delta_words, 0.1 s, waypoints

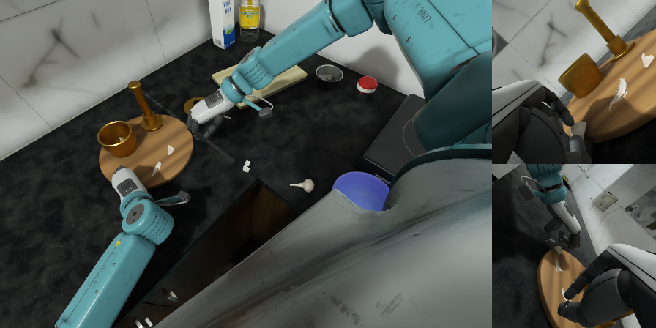R -115 495 410, -29 96 2, -88 -25 -41, 0, tips 15 36 124, 16 58 126, 6 44 74. L -294 566 291, -30 90 32, 63 44 -65, 7, tips 17 -32 105, 18 -65 106, 6 -44 70. Base. Head -37 57. Camera 583, 0 84 54, 100 0 0

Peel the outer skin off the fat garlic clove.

R down 1 ccw 1 open 1t500500500i500499499m500500500 L down 8 near 1 tipnear 1 close 1t500500500i500503500m500500500 B500500500 E499500
